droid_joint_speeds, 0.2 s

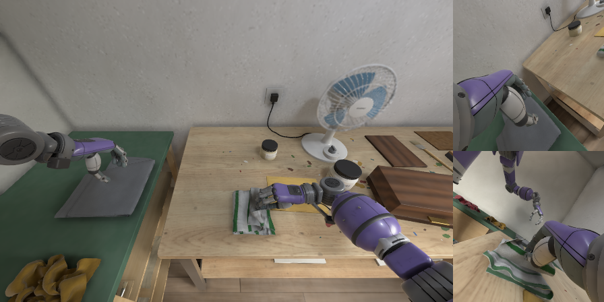R joints 31 36 -32 70 126 -77 -103, 386 -115 198, -1 69 -72, -1 72 69, 0, tips 15 46 121, 18 58 125, 3 54 124, -12 52 122. L joints 25 77 -17 118 68 -58 17, 419 324 345, 0 0 -100, -96 29 0, 43, tips 15 -18 124, 21 -76 126, 4 -77 126, -13 -76 122. Torso joints 527. Base. Head 0 43. Camera 101 0 720, 73 0 -68, 0 -100 0

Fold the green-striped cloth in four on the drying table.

[0.01, 0.12, -0.07, 0.25, -0.19, 0.18, 0.22, 1.00, -0.014, -0.124, 0.053, 0.004, 0.077, 0.030, -0.002, 0.045, 0.015, 0.000, 0.027, -0.002, 0.00, 0.00, 0.00, 0.00, 0.00, 0.00, 0.00, 0.54, 0.000, 0.000, 0.000, 0.000, 0.000, 0.000, 0.000, 0.000, 0.000, 0.000, 0.000, 0.000, 0.000, 0.000, 0.000, 0.00, 0.00, 0.00]
